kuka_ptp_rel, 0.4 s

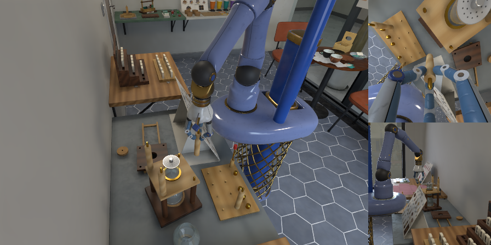R joints -61 12 -23 119 6 50 89, 346 241 278, 0 0 -100, 58 -81 0, 16, tips 0 -15 146, 14 8 146, -14 8 146. Torso joints 586. Base. Camera 522 784 815, -17 -75 -64, -98 20 2

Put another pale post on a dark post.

PTP_REL {A1 2.86, A2 5.33, A3 -4.30, A4 -13.60, A5 3.13, A6 9.29, A7 -7.27}
GRIP(1.4)
